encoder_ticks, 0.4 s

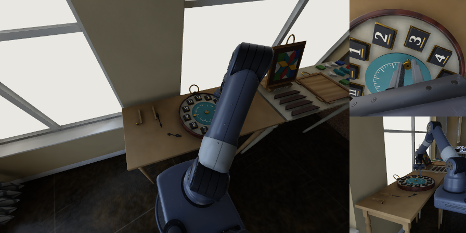R joints 40 51 77 1 52 -167, 455 -323 69, 0 1 -100, -80 -60 -1, 19. Torso joints 516. Base. Camera 10 130 734, 56 -18 -81, -30 -95 0
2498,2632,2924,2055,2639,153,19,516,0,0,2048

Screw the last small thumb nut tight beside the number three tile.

2499,2643,2926,2055,2626,152,0,516,0,0,2048
